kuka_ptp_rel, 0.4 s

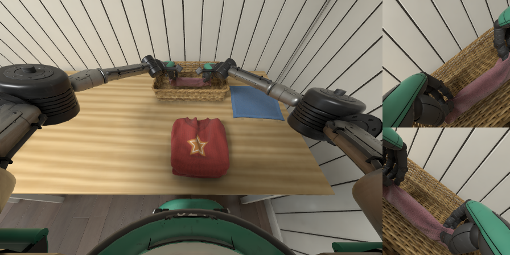R joints 77 19 -81 52 45 -30 43, 747 -75 67, 28 15 -95, 94 17 30, 2, tips 15 43 122, 17 60 126, 3 59 126, -13 52 122, -28 53 109. L joints 88 20 -105 51 56 -22 53, 754 94 74, 28 -14 -95, -94 16 -30, 0, tips 20 -46 121, 24 -62 126, 3 -58 125, -12 -54 121, -27 -56 109. Torso joints 256. Base. Head 0 49. Camera 125 0 498, 57 0 -82, 0 -100 0

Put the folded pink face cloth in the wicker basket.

R: PTP_REL {A1 -0.29, A2 -0.45, A3 -0.15, A4 -0.85, A5 6.65, A6 -3.22, A7 -4.57}
R: GRIP(0.0)
L: PTP_REL {A1 0.22, A2 -0.62, A3 -1.79, A4 -0.78, A5 10.38, A6 -2.09, A7 -6.97}
